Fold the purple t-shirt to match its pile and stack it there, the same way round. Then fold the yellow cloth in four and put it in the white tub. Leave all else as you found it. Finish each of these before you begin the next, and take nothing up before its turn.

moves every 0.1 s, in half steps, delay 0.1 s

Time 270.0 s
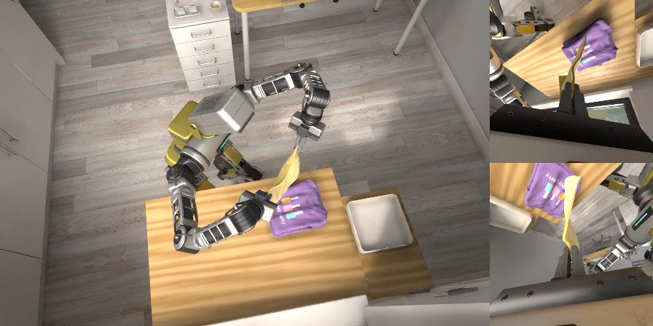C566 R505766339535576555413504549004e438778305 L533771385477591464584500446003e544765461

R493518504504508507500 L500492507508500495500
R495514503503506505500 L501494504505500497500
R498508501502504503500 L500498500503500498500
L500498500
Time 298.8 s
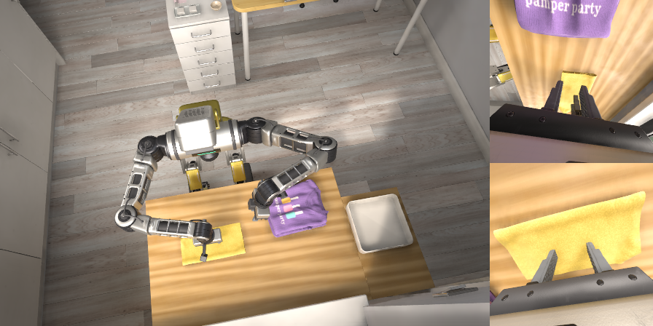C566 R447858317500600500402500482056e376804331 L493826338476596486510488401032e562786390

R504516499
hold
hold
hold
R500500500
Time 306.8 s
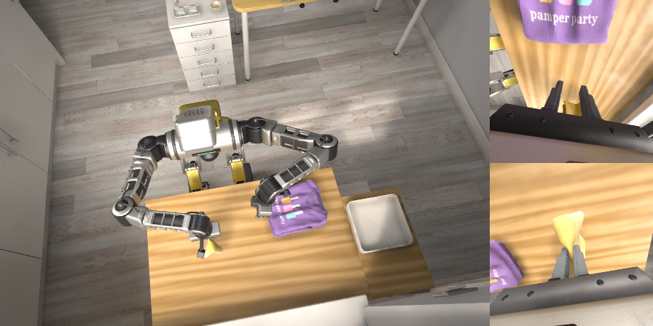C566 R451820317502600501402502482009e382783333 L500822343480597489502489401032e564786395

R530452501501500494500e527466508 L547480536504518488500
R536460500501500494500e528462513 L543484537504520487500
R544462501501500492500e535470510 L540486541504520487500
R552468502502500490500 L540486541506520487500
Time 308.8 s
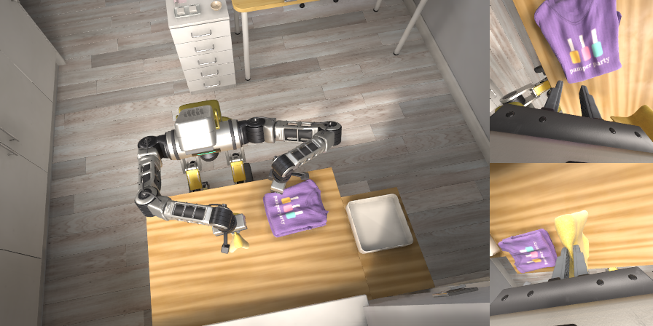C566 R476805318514599503403514482009e404774338 L519815364500600500466500406032e569788408

hold
hold
hold
hold
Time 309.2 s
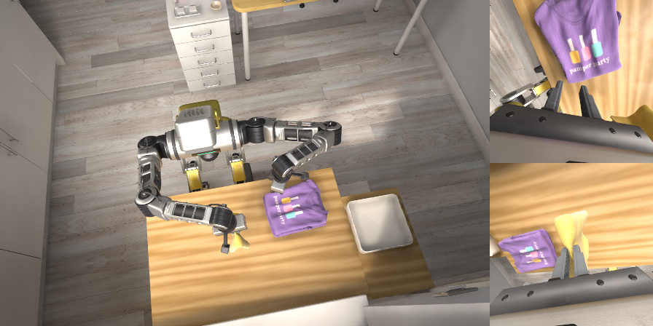C566 R476805318514599503403514482009e404774338 L519815364500600500466500406032e569788408

hold
hold
hold
hold
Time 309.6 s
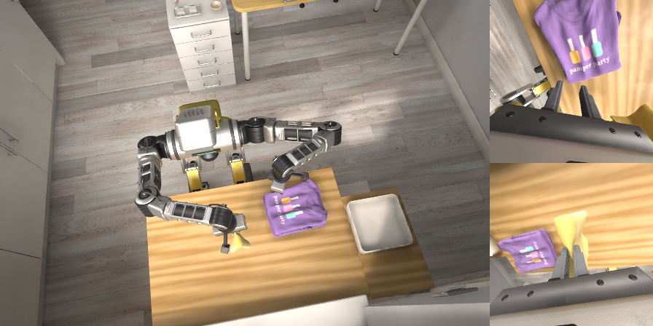C566 R476805318514599503403514482009e404774338 L519815364500600500466500406032e569788408

hold
hold
hold
hold
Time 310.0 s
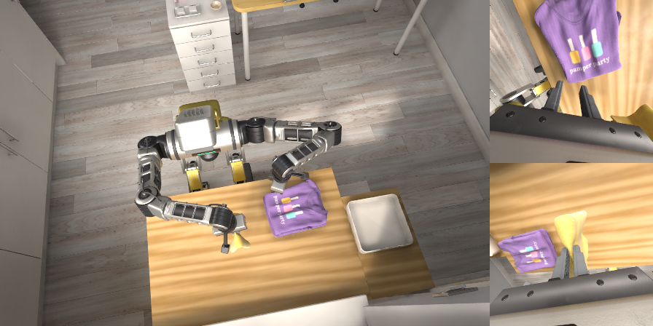C566 R476805318514599503403514482009e404774338 L519815364500600500466500406032e569788408

R500500498
R498500498 B500500501
B500500502
R498498500500502500500 L502500502 B500500503
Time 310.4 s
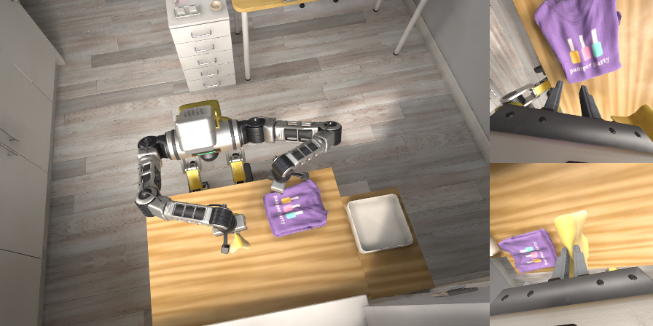C566 R476805318514599503403514482009e404774338 L519815364500600500467500406032e569788409

R498498498 B499500504
R496500497 L504500503 B499500506
R494500497500502498500 L504500503500498500500 B499500507
R493500495 L502500502 B499500507
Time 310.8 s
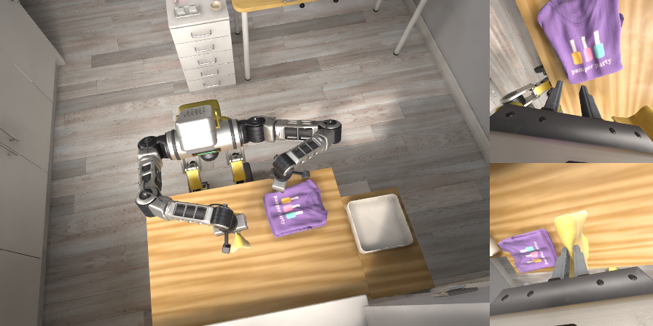C566 R477805319514599503403514482009e405774338 L521815366500600500469500405032e569788412

R491500494500502500500 L502500502 B499500508
R489500494500502500500 L502500502 B499500510
R487500493500504500500 L502500502 B499500511
R485500493500504498500 L501500504500498500500 B499500511
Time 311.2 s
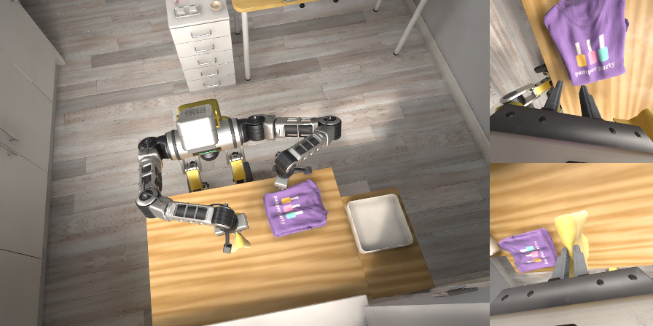C566 R478805319513599503403514481009e405774336 L523816369500600501472501404032e570788416

R483500492500504498500 B498500512
R483500492500504500500 L502500502 B498500514
R483498492500504500500 L503500503 B498500515
R482498489500506500500 L503500503 B498500515
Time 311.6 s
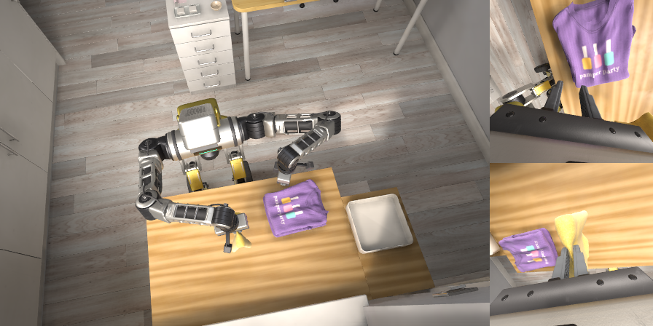C566 R478805319514599503403514480009e405774335 L525815374500600500476500403032e570789423

R478500488500506498500 L501500502500498500500 B498500516
R476500487501506498500 B498500517
R477500487500506500500 L501500502 B498500518
R475500486500506500500 B498500518
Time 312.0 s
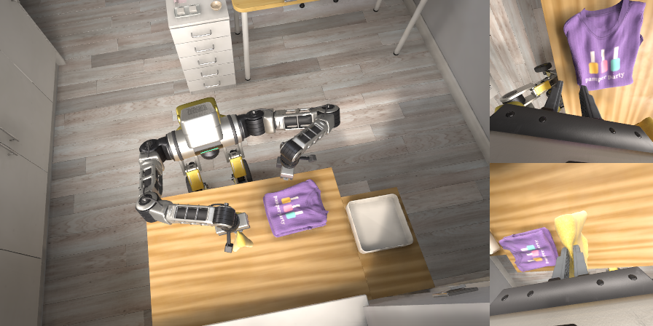C566 R479805319514599503403514480009e405775333 L528816380500600500483500402032e570789431

R474500488500506500500 L501500503 B498500519
R473500487500508500500 B498500520
R473500486500508500500 L501500503 B497500521
R471498485501508498500 L501500503500498500500 B497500521
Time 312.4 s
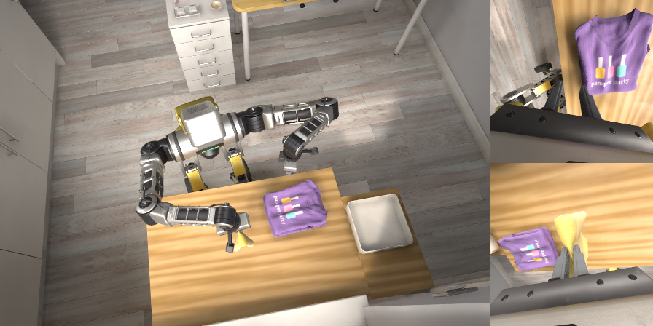C566 R479805319513599503403514480009e406775330 L530816386500600500488500401032e569789441

R470498484501508498500 B497500522
R468500483500508500500 B497500522
R468502484500508500500 L501500503 B497500522
R468500484500508500500 B498500523
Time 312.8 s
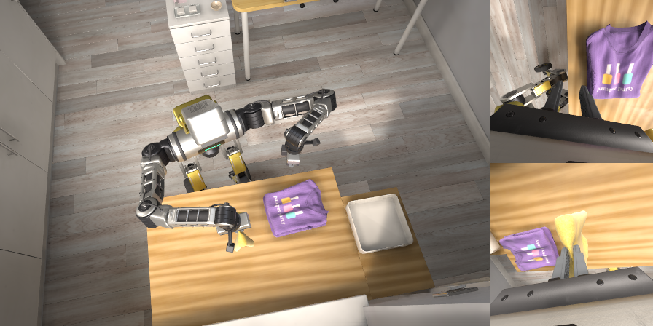C566 R480805320514599503403514479009e405776328 L533816395500600500496500400032e568789451

R466498482500508500500e468496498 B498500524
R467500482500510500500 B497500524
R465500485501510498500 B497500524
R464500483501510498500 B497500524
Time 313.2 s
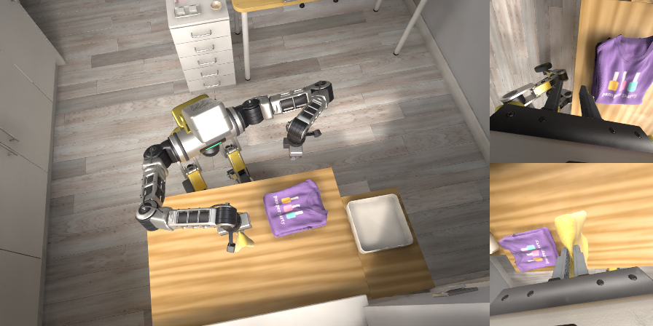C566 R480805320514599503403514479009e405776325 L535816403500600500503500400032e565790462

R465500481500508500500 L502500501 B497500525
R464498482500508500500 B497500525
R464498483500510500500 B497499525
R462500481500510500500 B497499525
